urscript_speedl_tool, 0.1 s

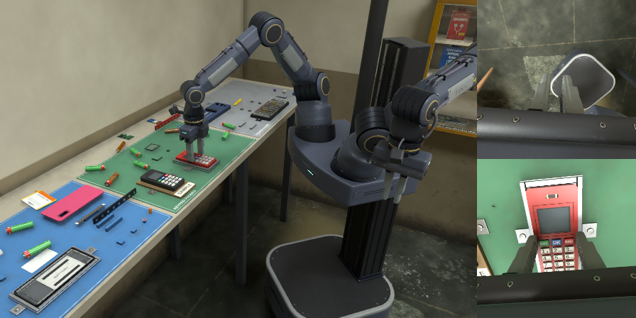R -143 648 1184, 1 100 0, 46 0 89, 52. L 359 512 744, 0 100 0, -80 0 60, 15. Base. Camera 1535, 0 49 87, 100 -1 0

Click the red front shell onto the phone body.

speedl(in_tool([-0.004, 0.009, -0.085, 0.00, 0.00, 0.00]), a=5) # right
rq_move(136) # right
speedl(in_tool([-0.002, -0.002, -0.001, 0.00, 0.00, 0.00]), a=5) # left
rq_move(220) # left
set_base([0.000, 0.000, 0.00])
